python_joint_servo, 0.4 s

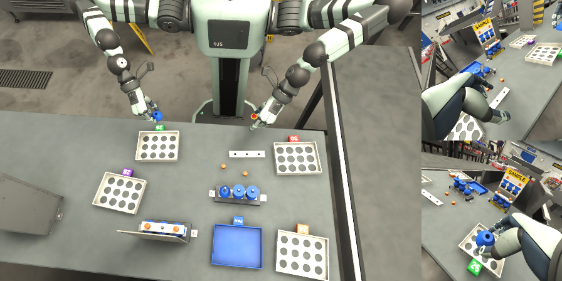R joints 163 78 28 132 47 -5 -35, 423 -233 1028, -6 41 -91, 99 14 0, 23, tips 13 15 105, 12 63 106, 6 37 56, -9 35 50. L joints 146 53 40 137 30 5 -18, 414 114 1025, -12 -41 -90, -97 26 1, 39, tips 12 -4 105, 13 -74 106, 5 -37 62, -8 -34 55. Torso joints 731. Base. Camera 858 42 1771, -43 -8 -90, -10 99 -4
right.servo_j([2.852, 1.359, 0.482, 2.301, 0.820, -0.082, -0.617])
right.gripper.move(0.023)
right.move_thumb(0.013, 0.015, 0.105)
right.move_index(0.012, 0.063, 0.106)
right.move_middle(0.006, 0.037, 0.056)
right.move_ring(-0.009, 0.035, 0.050)
left.servo_j([2.540, 0.924, 0.693, 2.388, 0.519, 0.079, -0.306])
left.gripper.move(0.039)
left.move_thumb(0.012, -0.004, 0.105)
left.move_index(0.013, -0.074, 0.106)
left.move_middle(0.005, -0.037, 0.062)
left.move_ring(-0.008, -0.034, 0.055)
torso.move(0.731)
base.move(0.000, 0.000, 0.000)

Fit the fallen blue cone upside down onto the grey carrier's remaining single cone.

right.servo_j([2.869, 1.379, 0.481, 2.308, 0.839, -0.084, -0.622])
right.gripper.move(0.007)
right.move_thumb(0.014, 0.021, 0.105)
right.move_index(0.013, 0.058, 0.104)
right.move_ring(-0.009, 0.034, 0.050)
left.servo_j([2.548, 0.921, 0.696, 2.400, 0.523, 0.085, -0.295])
left.gripper.move(0.040)
base.move(0.031, 0.024, 0.002)
